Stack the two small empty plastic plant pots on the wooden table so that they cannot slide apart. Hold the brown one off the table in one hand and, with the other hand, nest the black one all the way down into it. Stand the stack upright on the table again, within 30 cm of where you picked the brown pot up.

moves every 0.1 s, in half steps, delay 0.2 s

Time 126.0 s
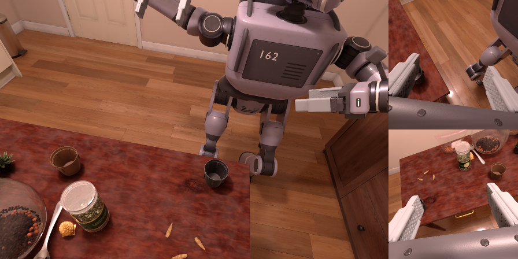C549 R483559388478561424405503530094e457568474 L576586355434557548569522569094e666595355

hold
R494506484501496499500 L490500495499496499500
R483514458506488497500 L476502489497492497500
R470526435510482496500 L460504483495486494500
R459536423510478496500 L451508477493480493500
R453542423509476495500 L447512475495478491500
R448548426507476496500 L447514475495478491500
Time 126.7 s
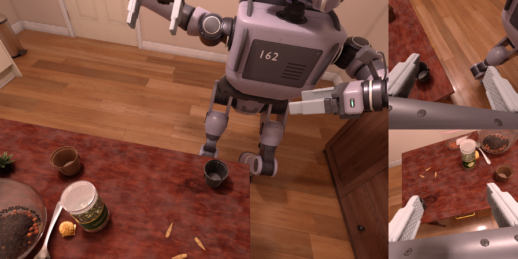C549 R479563378487565426402504520094e455569470 L570587352432560542564522573094e664593354

R444556434506480497500 L448518477495478491500
R441560443504482499500 L451522477496476490500
R442560453503484497500e482584446 L453528476496476490500
R445560461500486497500e487612430 L454530477497476491500
R442566467499490499500 L456536479499476490500
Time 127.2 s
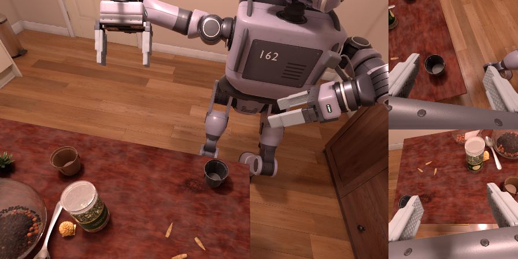C549 R464577360504570429400507501094e450578459 L556592346431568524550520585094e656589352

R439572475497492500500 L460538480500476489500
R437574482494494500500 L464540482502478490500
R434578485493496498500 L465546483503478489500
R435580489492500500500 L465552483505478487500
R437582493487504501500 L467552485505478487500
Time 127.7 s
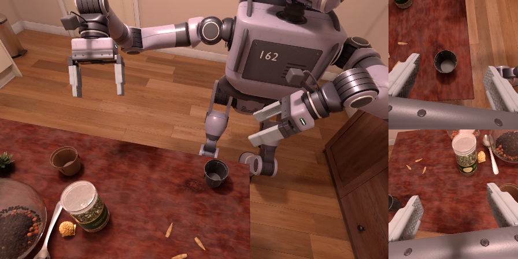C549 R448595353512567427401508491094e450605445 L545602340434575510532516593094e647587352

R438582498486506502500 L471556486505478487500
R438582501486508502500 L474560486506478486500
R439582502483510505500 L475562488506480486500
R442584502480512505500 L478562491508480488500
R443582504479514506500e548566505 L480560494508482488500
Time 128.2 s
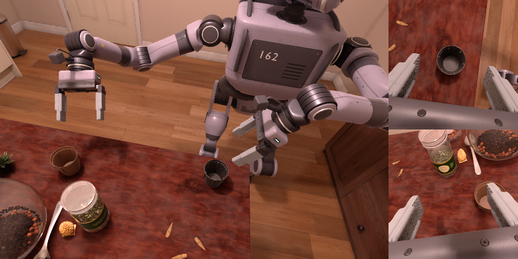C549 R430617352508558419400507495094e457624447 L537618336443582501514508599094e638588352

R447576505477516508500 L483556494508484488500
R457566504479516506500 L486548497506488489500
R469550502483514505500 L490536498505492493500
R482528501490508504500 L496520498502494496500
R494510500497504503500 L499508499
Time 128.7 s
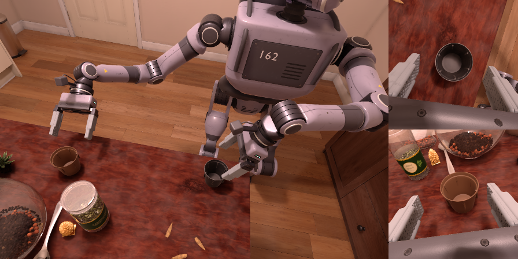C549 R416637353494540409400501507094e469640448 L532632335453588499500501600094e628591354

L500500500500500500500
hold
R500500500
R499510487 L498510504
R500524467 L495526510500502500500
